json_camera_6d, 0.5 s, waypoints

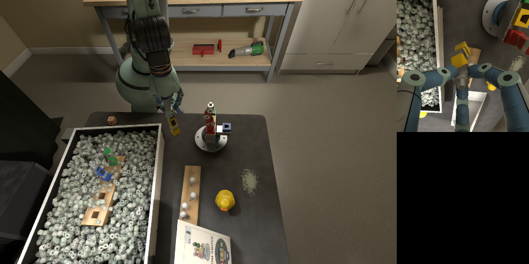R -95 -77 668, 5 62 79, 92 28 -28, 18, tips 0 -17 146, 15 8 146, -15 8 146. Base. Camera 802, -5 -59 -81
{"arm": {"position": [-0.095, -0.077, 0.668], "rotation": [0.395, -0.735, 0.551, 0.917, 0.281, -0.283], "gripper": 0.018, "thumb": [0.000, -0.017, 0.146], "index": [0.015, 0.008, 0.146], "middle": [-0.015, 0.008, 0.146]}, "base": [0.000, 0.000, 0.000]}

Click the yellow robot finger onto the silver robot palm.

{"arm": {"position": [-0.012, -0.145, 0.685], "rotation": [-0.199, -0.764, 0.614, 0.978, -0.193, 0.077], "gripper": 0.003, "thumb": [-0.001, -0.007, 0.141], "index": [0.008, 0.001, 0.142], "middle": [-0.004, -0.001, 0.139]}, "base": [0.000, 0.000, 0.000]}
